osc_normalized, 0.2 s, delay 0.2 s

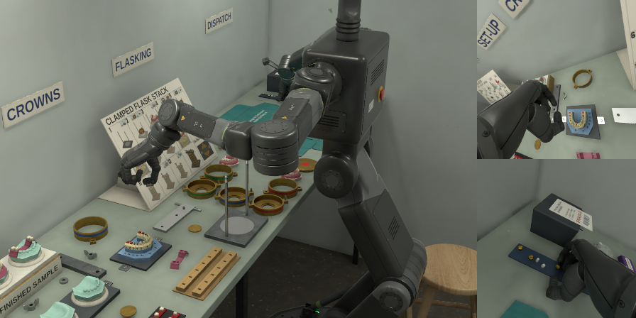R 454 -746 -1, 26 -1 -97, -4 -100 0, 19, tips 17 22 107, 17 68 108, 6 44 74, -10 40 66, -21 39 60. L 363 481 193, -1 0 -100, -91 -42 0, 5, tips 17 -33 106, 18 -61 108, 6 -43 74, -10 -40 66, -22 -39 60. Base. Camera -455 1663 944, 38 -82 -43, -91 -42 0

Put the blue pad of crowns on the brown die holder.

[0.000, 0.000, 0.000, 0.000, 0.000, 0.000, 0.92, -0.001, 0.010, 0.005, 0.000, -0.007, 0.004, 0.000, 0.000, -0.016, 0.001, 0.001, -0.015, 0.004, 0.000, -0.014, 0.000, 0.000, 0.000, 0.000, 0.000, 0.000, 0.89, 0.000, 0.000, 0.000, 0.000, 0.000, 0.000, 0.000, 0.000, 0.000, 0.000, 0.000, 0.000, 0.000, 0.000, 0.000, 0.000, 0.000, 0.000]
